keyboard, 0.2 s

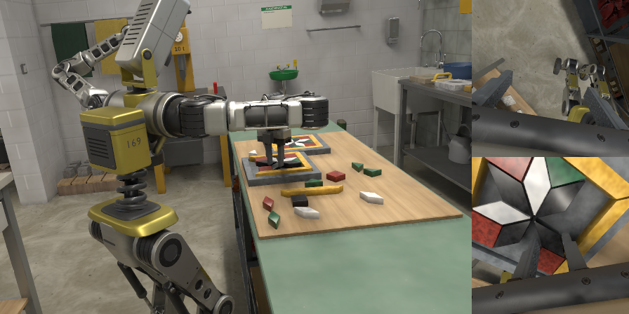R 101 447 1302, 0 100 0, 76 0 -65, 35. L -399 189 1569, 0 100 0, 77 0 -64, 110. Base. Camera 1368, -2 31 95, 100 8 0

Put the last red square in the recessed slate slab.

R> r2 z10
